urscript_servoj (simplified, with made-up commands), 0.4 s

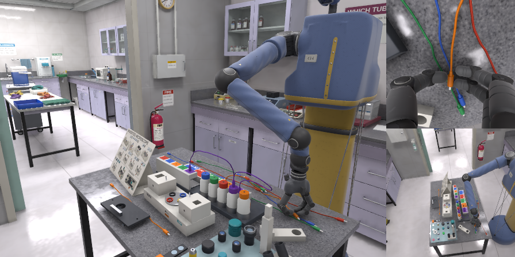R joints 74 7 -116 89 -62 -16 28, 616 108 10, 0 0 -100, -81 59 0, 14, tips 0 -18 156, 15 19 158, -15 18 159. Torso joints 918. Base. Camera 1671 472 690, -71 -65 -27, -67 74 -1
servoj([1.2857, 0.1230, -2.0220, 1.5615, -1.0777, -0.2834, 0.4873])
rq_move(232)
set_thumb([0.000, -0.018, 0.156])
set_index([0.015, 0.019, 0.158])
set_middle([-0.015, 0.018, 0.159])
set_torso([0.918])
set_base([0.000, 0.000, 0.0000])

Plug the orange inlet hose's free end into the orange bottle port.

servoj([1.2721, 0.1194, -2.0267, 1.5424, -1.0667, -0.2862, 0.4728])
rq_move(220)
set_thumb([0.000, -0.023, 0.159])
set_index([0.015, 0.021, 0.160])
set_middle([-0.015, 0.021, 0.161])
set_base([0.000, 0.000, 0.0002])
